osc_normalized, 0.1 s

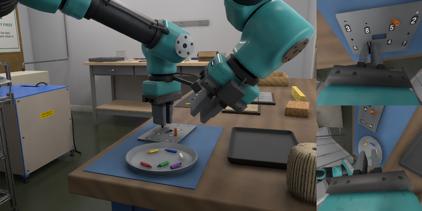R 707 -92 95, -13 67 -73, 57 -55 -61, 14. L 803 76 29, -1 0 -100, -100 8 1, 13. Camera 249 -349 224, 77 60 -22, 62 -79 -2

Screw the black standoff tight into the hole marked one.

[0.000, 0.000, 0.000, 0.000, 0.000, 0.000, 0.71, 0.000, 0.000, 0.000, -0.002, -0.003, 0.327, 0.73]
